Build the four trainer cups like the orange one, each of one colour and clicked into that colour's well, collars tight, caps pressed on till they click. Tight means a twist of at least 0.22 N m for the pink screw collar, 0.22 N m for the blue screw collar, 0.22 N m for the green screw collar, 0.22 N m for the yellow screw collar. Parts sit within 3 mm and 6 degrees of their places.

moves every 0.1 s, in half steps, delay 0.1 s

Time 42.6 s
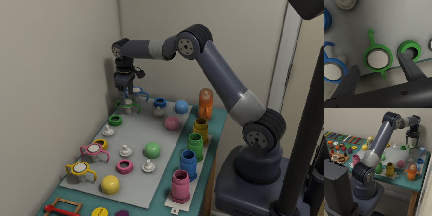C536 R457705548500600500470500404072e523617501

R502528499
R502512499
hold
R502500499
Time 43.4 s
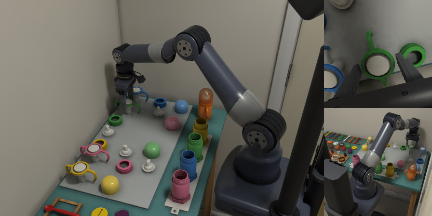C536 R458710548500600500470500405062e522619502

hold
hold
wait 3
R503476501
R504448498
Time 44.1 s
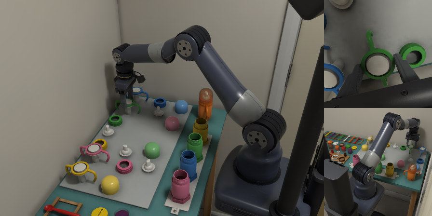C536 R458710548500600500470500405059e522619502

R506422494
R515410485500498500500
R537424464
R560450442
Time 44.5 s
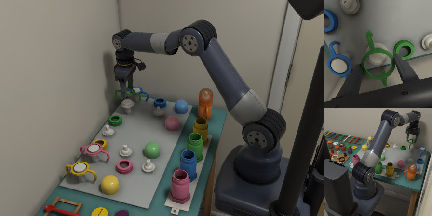C536 R460693546499600500471500404059e526613498

R571468429
R573478426500498500500
R573484426
R574482427499498498500
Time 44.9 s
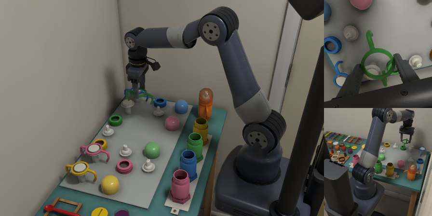C536 R474686531499600500471500404059e540599487

R576482426
R575482425
R573482426
R573482426500498500500
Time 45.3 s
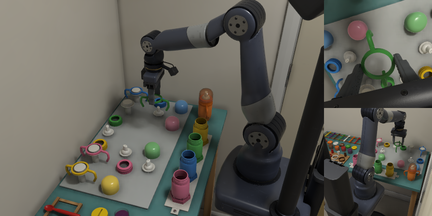C536 R490683514500600500472500404059e555590475

R574484427
R574484427497498499500
R571484427
R573484426
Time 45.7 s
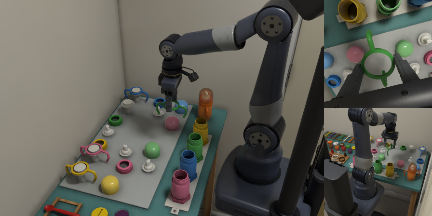C536 R506679498499600500473500404059e573586463

R574492427
R570506432499498498500
R556536444
R540564460
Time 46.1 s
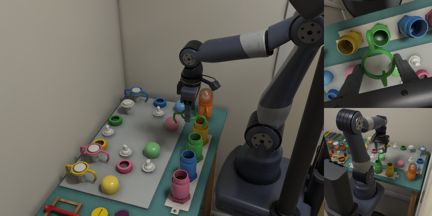C536 R521679482500600500474500403059e593586455

R519572480
R506566494
R500548500500498500500
R498530501
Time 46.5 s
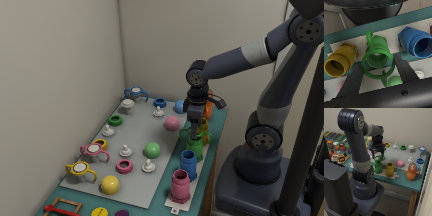C536 R525694478501600500474500403059e592586456

R499514503
R501504502
hold
hold
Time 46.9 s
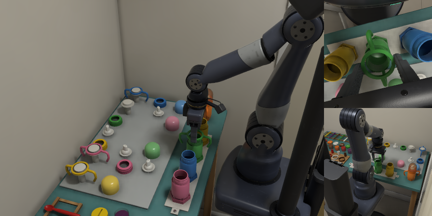C536 R525697478500600500475500403059e588586457

hold
hold
R498500501
hold
R499500503
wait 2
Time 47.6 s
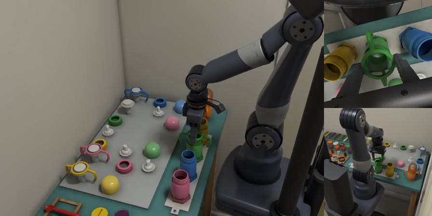C536 R524697479500600500475500403059e588586457

R500500500
R500504500
R503512501
R503520501
R503524501
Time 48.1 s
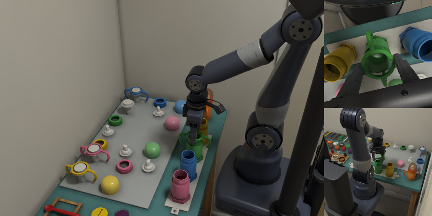C536 R524698479500600500475500403059e587586458

R500522500
R500520500
R500514500
hold
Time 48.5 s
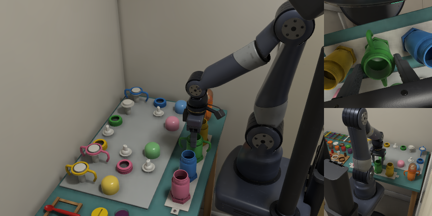C536 R525703478500600500475500403059e582585459

hold
R501500502500500500513
hold
hold
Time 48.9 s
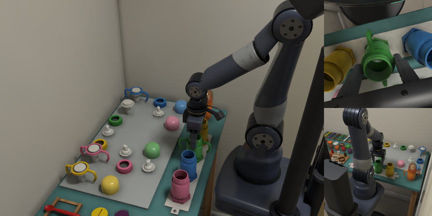C536 R525704479500600500475500403062e582585459

hold
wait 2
R497478499
R488458495
R464452488
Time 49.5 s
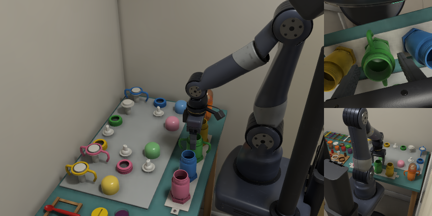C536 R524702479500600500475500403072e583585459

R438460479500502500485
R421482473500504500500
R416506471498504501460
R413520470498502501465
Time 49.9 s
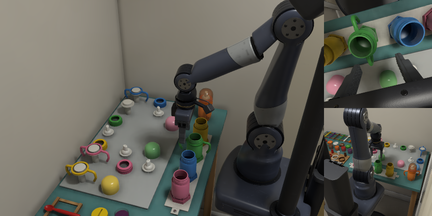C536 R513694474500600501474501404060e580585460

R413526470498502501500
R417530470500504500500
R423534472
R436538478499502503500
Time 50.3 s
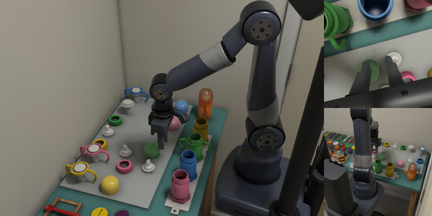C536 R494700468501600500471500404025e560587462

R456538486
R476532493
R489524497
R499512498500502500500
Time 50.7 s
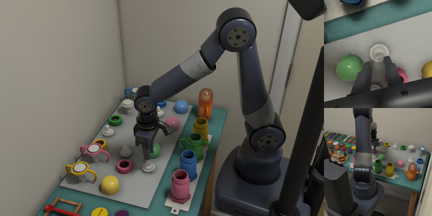C536 R483708464500600500471500404025e546592461

R503502501
hold
hold
hold
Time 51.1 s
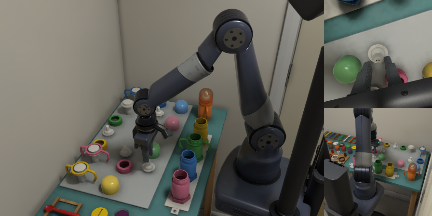C536 R483710464500600500470500405025e545592461

hold
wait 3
R502522499
R502542499
R503536501
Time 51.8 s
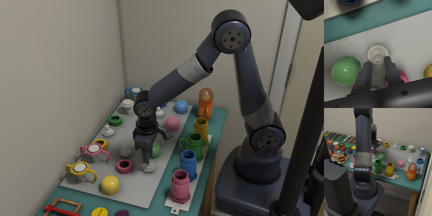C536 R483713463500600500470500405025e543593461

R501518502
hold
hold
R503500501500500500484
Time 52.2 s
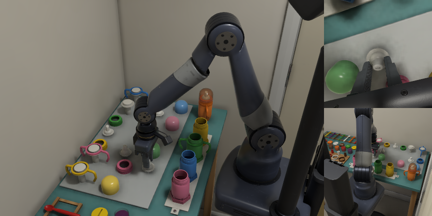C536 R482717464500600500470500405025e539594462

R503500501
hold
hold
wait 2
R504476503
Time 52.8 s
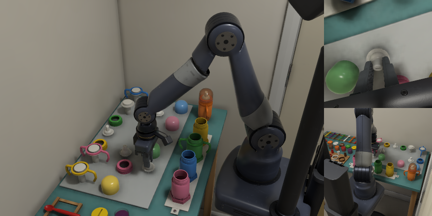C536 R483717464500600500470500405019e539594462

R509452504
R526430511
R545422516500498500500
R563426523
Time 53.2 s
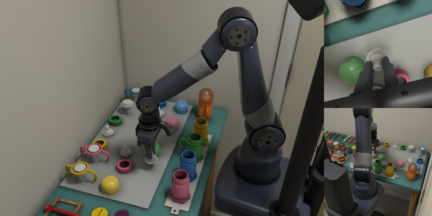C536 R486706465500600500470500405019e548591462

R577438528
R584452532
R589458533
R591464532
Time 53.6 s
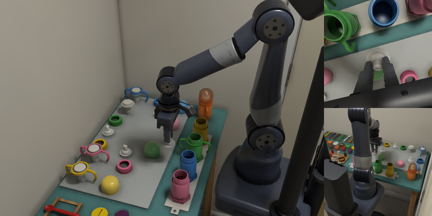C536 R503693471500600500470500404019e570586461

R589468533
R578482530
R563500523
R540512515
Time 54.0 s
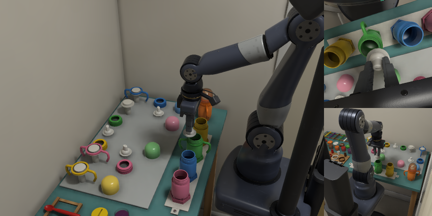C536 R521687477500600500471500404019e591586457

R517518507
R505512504
R501504502
hold
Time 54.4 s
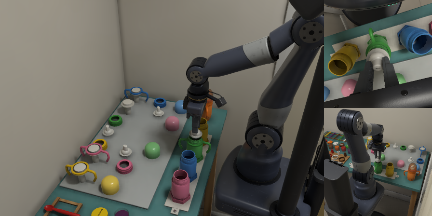C536 R525690479500600500471500404019e593587455

hold
hold
hold
R498500501
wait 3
R498508501
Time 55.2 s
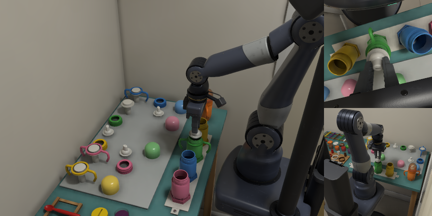C536 R525690479500600500471500404019e593586456

R498516501
R500516500
R501512502
hold
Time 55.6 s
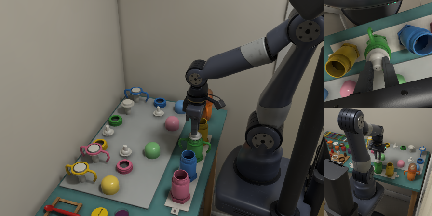C536 R524693479500600500471500404019e591586456

R500502500
hold
hold
R501500502500500500514
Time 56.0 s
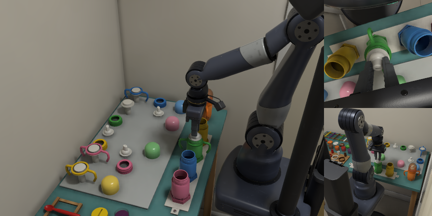C536 R524693479500600500471500404019e591586456

hold
hold
hold
hold
